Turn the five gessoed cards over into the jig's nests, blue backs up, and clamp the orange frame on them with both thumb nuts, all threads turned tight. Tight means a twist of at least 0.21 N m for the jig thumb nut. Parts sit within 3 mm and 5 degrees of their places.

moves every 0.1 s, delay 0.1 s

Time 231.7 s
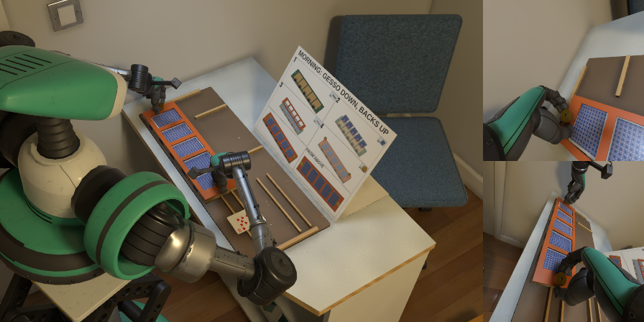C548 R491820515501600500464501593032t515523624i524570626m506570626r490540563l479539558e518768411 L440819594501600500499500400033t515477625i523429625m506429625r490460564l478461557e362735548

R499499501500445501500r500500502 L501500500500445501500l500500502
R499499500500443501500r500500502 L501500500500444501500r500499501e550514498
R498499500500443501500 L501500500499443501500l500500501
R498499500499443500500 L501499500499443501500
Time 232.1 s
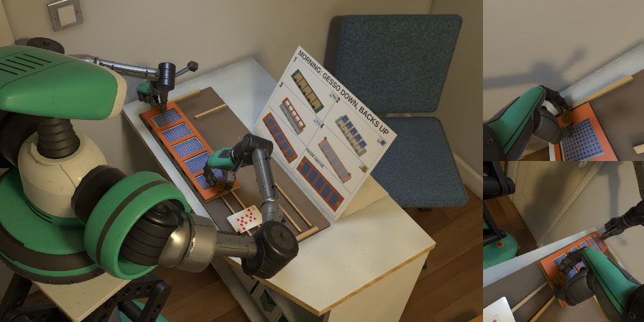C548 R491820516501600501414501551032t515523624i524570626m506570626r490540565l478539559e519763424 L440819594501600501561500420032t515477625i524430625m506429625r490460566l478461559e379740549

R498499499499449500500 L501500499499449500500
R499498499499459500500 L500500499499460500500
R500499499499475500500 L500500499500475500500
R500499499499489499500 L500499499500489501500
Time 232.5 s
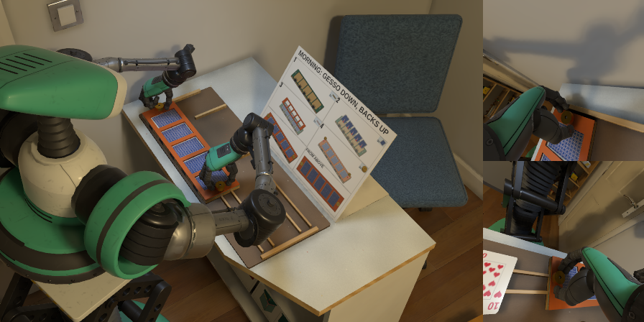C548 R490820516500600502401500485032t515523624i524570626m506570626r490540565l478539559e513759441 L441819594501600500597500478032t515477625i524430625m506429625r490460566l479461559e397745545

R500500499499497499500
hold
hold
R499500499499500500500t500504500i500495500m500495500 L500501500t500495499i500504500m500503500
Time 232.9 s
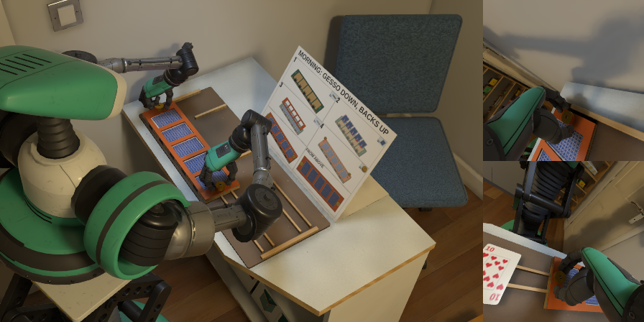C548 R491820516500600501403501475032t515523624i524570626m506570626r490540565l478539559e511758444 L441819594500600500599500487032t515477625i524430625m506429625r490460566l479461559e401745544

R500501498t500505500i500494500m500494500 Lt500494499i500505500m500504500
R500501498i500494499m500494499 L501501500i500505500m500504501
Rt500499500i500494499m500494499 Lt500501500i500505500m500504500
Rt501501500i500498500m500499500 Li500501500m500505500
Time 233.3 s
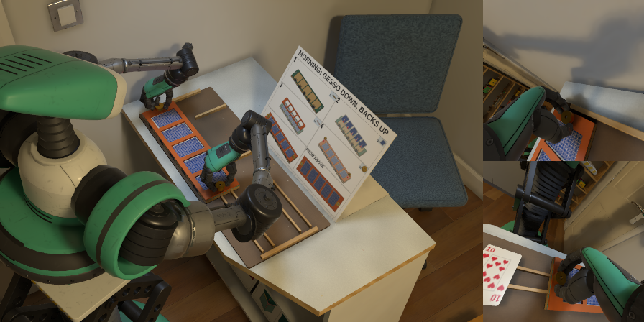C548 R490820515500600500403500475023t514526624i524565625m506564626r490540565l478539559e511758444 L441820594500600500599500487024t515473624i524434626m506433625r490460566l479461559e401746544

R500500499500502500500t501507498i499497499m500498499 L500499500500502499500m500505500
R501500500500512501500t501513497i499495499m500496498r500500497l501500497 L500499500500512499500i500499499m500505500e486494507
R500500500500524501500t502514496i499494498m500495497 L500500500500525500500t500496499i500504499m500501499
R500500499500538500500t502513497r500500497 L500500499500539500500t500491498i499506499m500503498r500500497l500500498
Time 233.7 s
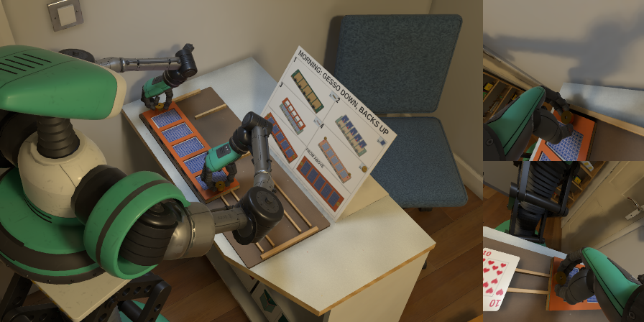C548 R491820515500600500401500485021t514528624i524564626m507563625r490540564l479539558e512758443 L441820594500600500597500477024t515475624i524434625m506437626r490460566l479461559e399745544

R499499499500549500500t503513497i499493498m499495498r500500497l501500498 L500500499500549500500t501487497i499508498m500504497l501500497
R499499499500555500500l501501498e516509449 L500499499500554500500t500489498m500505498r500500497e453486510
R499499499501556500500r500500497l500500498 L500499498500555500500i499508498r500500497l501499497
R499499499501554500500m500495499r500501497l500500498 L500499498500554499500r500500497
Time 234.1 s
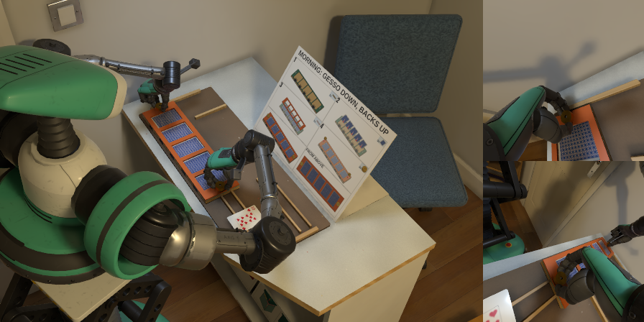C548 R491820515501600499413501549020t513528624i524564625m506562624r490540560l479540555e518763427 L441820595500600500562501421020t516471624i524435625m506437625r490460563l479461557e383741549

R499499500501553500500 L500500498499553499500r500500497l500500498
R498499500501553500500r500501498l500501498 L501499498500553499500t500492498m499506498r500500497l500500498e458486497
R498499500501553500500 L501499497500553499500
R498499501501553500500 L501499497500553499500i498509497m500507497r500499497l500499498
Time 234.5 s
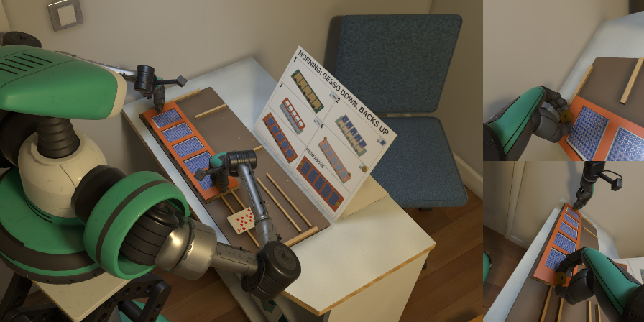C548 R491820515500600499468501595020t513527624i524563625m506562625r490541558l479540552e520765413 L441820595500600500493500400020t515470624i524434626m506436625r491460559l479460553e365736549

R498499501501553500500t505514496r500501499l500501499 L501500497499552499500
R498498501501546499500 L501500497500545499500e487488498
R498498501501537499500 L502499497500536498500t502492498i499509498r499499499l500499499
R498499502501529499500t505514497r499501499 L502499497499529499500
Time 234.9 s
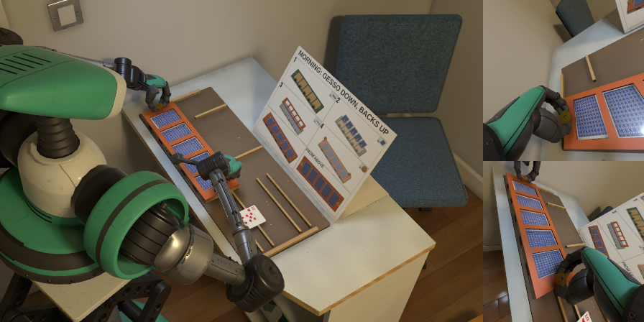C548 R491820515500600499534501594020t513527624i524562625m506562625r490542557l478541551e512774410 L440820595499600501433500426020t513471624i523435625m506436625r491459557l479459552e355731547

R499499502500527500500 L502499498499526499500
R499498502500526500500 L502499498500525499500t504491497i499507498r500498499
R498498501500526499500 L502499499500525499500
R498499501500524499500t506515496m500496498 L502499499500523500500
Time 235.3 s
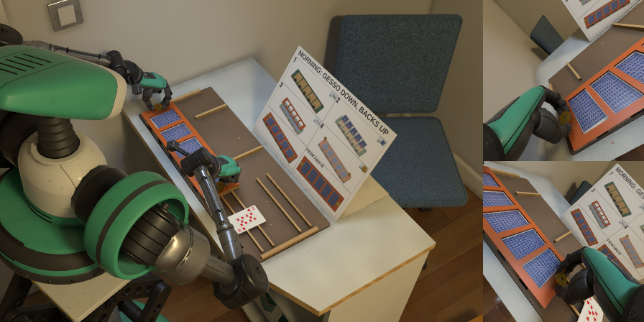C548 R491820515499600500566501575020t513527624i524562625m506562625r489543556l478541551e504780415 L440820594500600501411500455020t513472624i524437625m506436625r490457556l478458551e355729547

R499499502500515499500 L502498499499515500500t505489497m500505498
R499498502500506500500 L502498498499506499500
R499498501
hold
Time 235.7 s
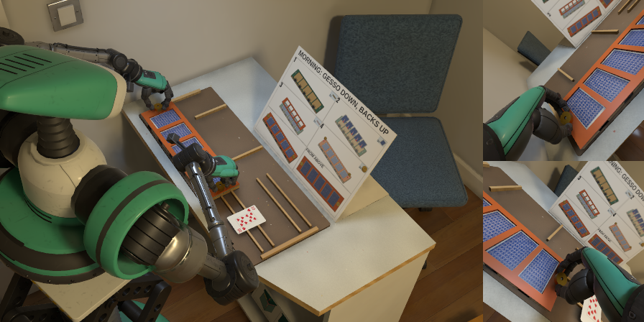C548 R491820515500600500578500562020t513528624i524562625m506563625r489543556l478541551e499783419 L440820594500600501404500472020t515473624i524437625m506437625r490457556l478458551e356731547

Rt506513497i498495499 Lt503489498i499505499m500504499
R498499501500502500500t503506499i499498499m500497499 L502499499499502500500t501495499i500502499m500502499
R498499501500506500500t499500500i500499500m500499500 L502499499499505500500t500500499i500500499m500500499
R499499502500500500500t500499500i501500500m500501500 L502499498499499500500t500501500i500499500m500499500
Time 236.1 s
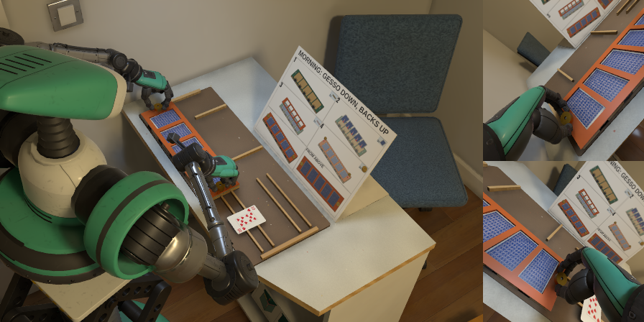C548 R491820515500600500580500560021t513527624i524563625m506563625r489543556l478541551e499783419 L441820594500600501403500474021t515474624i524437625m506437625r490457556l478458551e356732547

R499499501500487500500t500498500i500501500m500502500e512494495 L501499498499487500500t500501500i500498500m500498500
R499499500500476499500t501498500i500502500m500502500 L501499498499477500500t501501500i500497500m500497500
R500499499500473499500t500497500i500504500m500503500 L501499498499474500500t501502500i500497500m500497500e499493501
R500499500500474500500t501497500i500506500m500505500r500498503l500499503 L501499499499474500500
